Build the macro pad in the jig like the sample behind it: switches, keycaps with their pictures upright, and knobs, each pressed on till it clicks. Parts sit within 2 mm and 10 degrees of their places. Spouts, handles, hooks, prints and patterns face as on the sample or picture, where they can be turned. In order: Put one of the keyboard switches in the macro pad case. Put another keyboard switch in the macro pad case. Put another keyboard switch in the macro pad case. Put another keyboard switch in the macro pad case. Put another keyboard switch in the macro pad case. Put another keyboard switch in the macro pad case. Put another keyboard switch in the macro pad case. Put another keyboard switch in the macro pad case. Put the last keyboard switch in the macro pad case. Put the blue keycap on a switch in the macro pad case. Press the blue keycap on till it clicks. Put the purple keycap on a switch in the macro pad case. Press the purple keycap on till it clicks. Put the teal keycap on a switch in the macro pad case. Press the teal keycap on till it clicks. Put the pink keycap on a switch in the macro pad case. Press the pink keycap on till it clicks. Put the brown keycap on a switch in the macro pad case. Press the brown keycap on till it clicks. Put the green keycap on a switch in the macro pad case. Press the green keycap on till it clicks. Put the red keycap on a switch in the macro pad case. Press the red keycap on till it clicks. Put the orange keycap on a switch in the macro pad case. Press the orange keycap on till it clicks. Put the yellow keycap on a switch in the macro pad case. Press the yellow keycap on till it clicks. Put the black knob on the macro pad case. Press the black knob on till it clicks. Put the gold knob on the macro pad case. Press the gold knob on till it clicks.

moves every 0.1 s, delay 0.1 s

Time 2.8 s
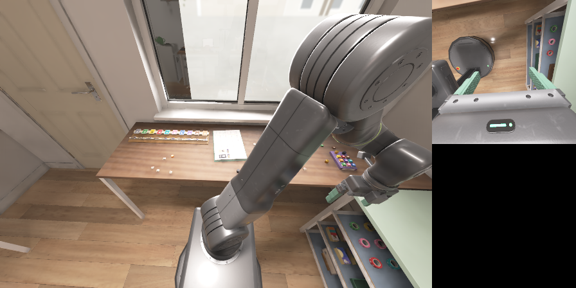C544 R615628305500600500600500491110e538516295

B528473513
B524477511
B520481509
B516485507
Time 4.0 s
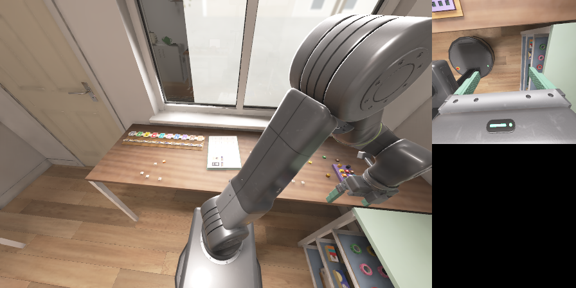C544 R616628305500600500600500491110e540516297

R495504513500500500460
R491509524500499500460
R488513535
R485515543500498500500
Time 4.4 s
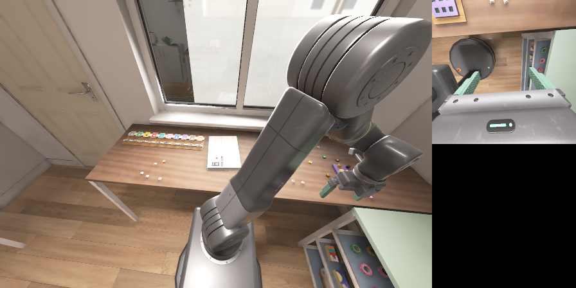C544 R612632315500600500600500492089e540516301

R484516547500498500460
R483517548500499500460
R483517548501499500469
R484517548501498500500
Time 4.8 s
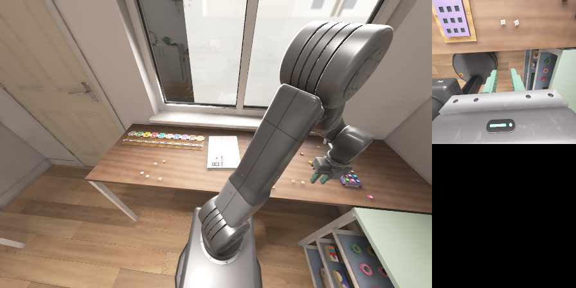C544 R606639333500600499600500494020e541518308

R484517548
R483518548501498500500
R483517547
R484516546501499500500
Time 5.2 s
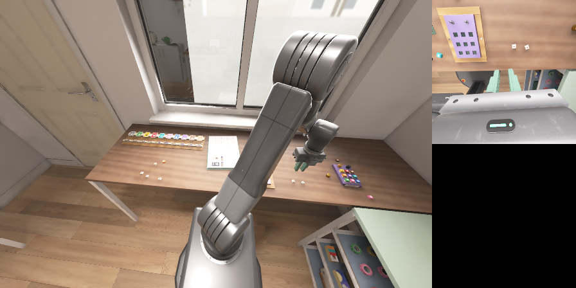C544 R599647355500600500600500497018e542522320

R485515542500498500500
R489511532
R492507521
R496503510
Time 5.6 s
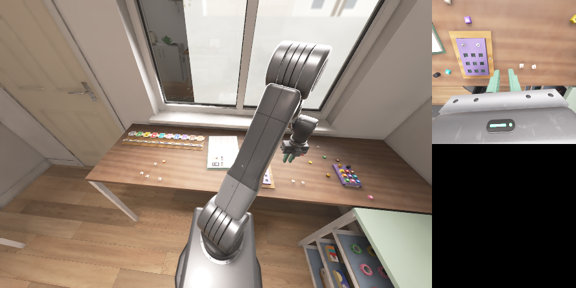C544 R594653371500600499600500499018e542527332

R498500503
hold
R499499499
hold
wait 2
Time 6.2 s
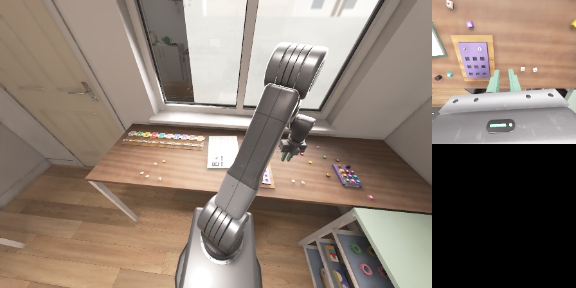C544 R593654373500600500600500499018e542528334

hold
R499498499
R498498498
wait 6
R501501498501504500500
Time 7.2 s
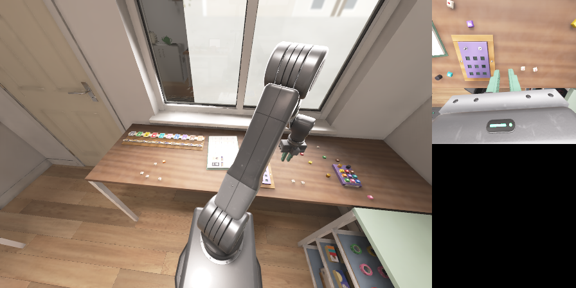C544 R593653373500600500600500499018e542528334

R503503497501509499500
R505506495500517499500
R508508493500524500500
R511510491500528500500
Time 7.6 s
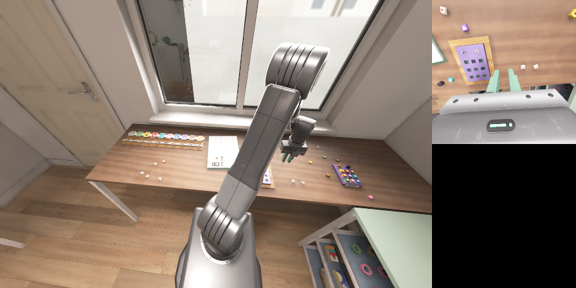C544 R594655372500600500599500484018e543529334

R512512490500531500500
R511513490500532500500
R512512490500531500500
R512512490500531500500
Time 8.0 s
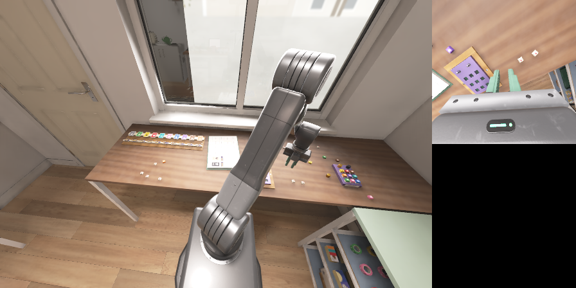C544 R600661368500600500581500441018e549532335

R512512491500532499500
R512513490500532499500
R511512490500531500500
R511513490500530500500
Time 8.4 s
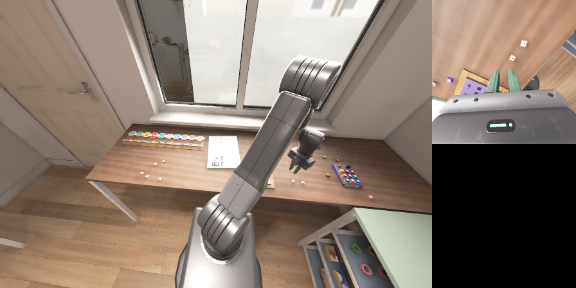C544 R605667364500600500544500410018e554536336

R511514491500529500500
R508515493500523500500
R505515496500516499500
R502511498500509499500
